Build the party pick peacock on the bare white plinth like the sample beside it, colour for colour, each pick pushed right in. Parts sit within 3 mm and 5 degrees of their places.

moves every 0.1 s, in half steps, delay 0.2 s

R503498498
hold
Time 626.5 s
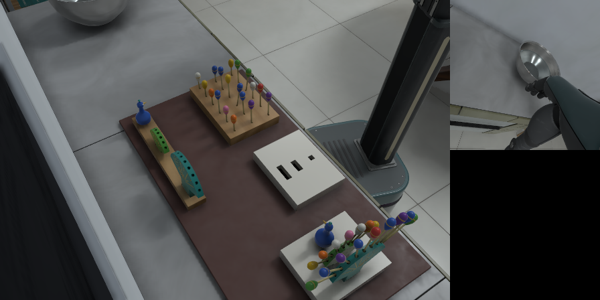C552 R490623519501600500402501480096t515488623i521606624m504606625r487607622l472604602e542614591

Ri501500500r500489501l500498501
Ri502500500m501500500r500458494l502476507
Rm502500500r502436467l506446496
Rm502500500r503447447l507438468
Ri501500500r502475452l504460454
Rl502486464
hold
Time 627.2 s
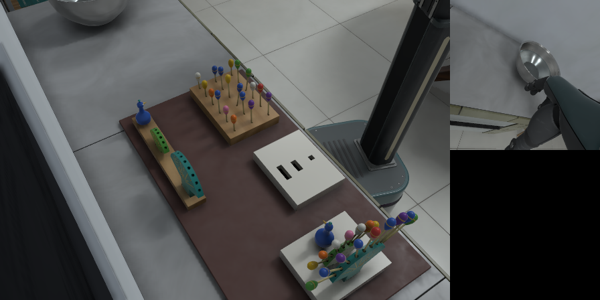C552 R490623519501600500402501480096t515488623i523606624m506606625r489544593l477552599e542614591

Rr500500498l501500497
Rr500500499l501500498 B500503502
Rl501500498 B501512508
B501524516
Rl500500498 B501537525
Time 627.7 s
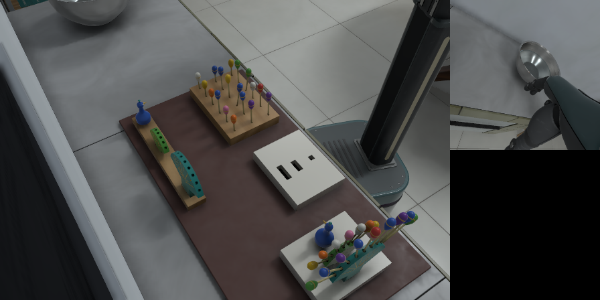C552 R490623519501600500402501480096t515488623i524605624m506606625r490540567l479538563e542614590

B501547532
B501555536
Rl500501499 B501561540
B501564542
B501565544
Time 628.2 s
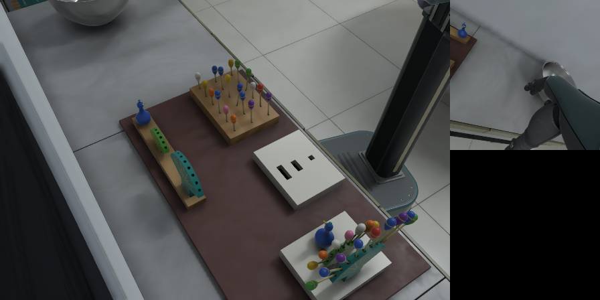C552 R493623485501600500405501470096t515488623i524605624m506606625r490540566l479538561e538614560

B501564543
B501560540
B501554536
B501547531
B501537525
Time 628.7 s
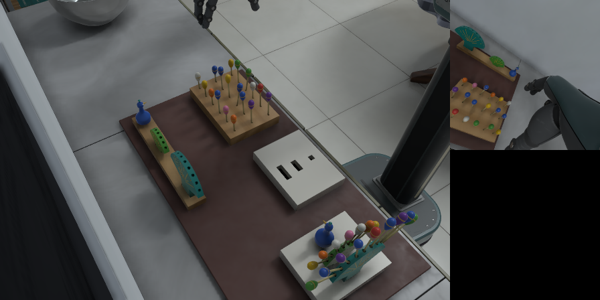C552 R505623429501600500411501455096t515488623i524605624m506606625r490540566l478539560e538614512

B501526518
R501500502 B500514510
hold
hold
hold
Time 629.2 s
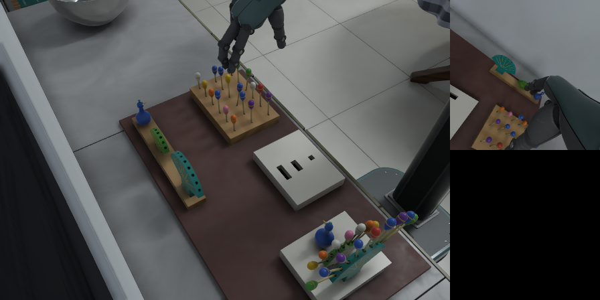C552 R516623401501600500415501448096t515488623i524605624m506606625r490540566l478539560e541614487

hold
hold
hold
hold
hold
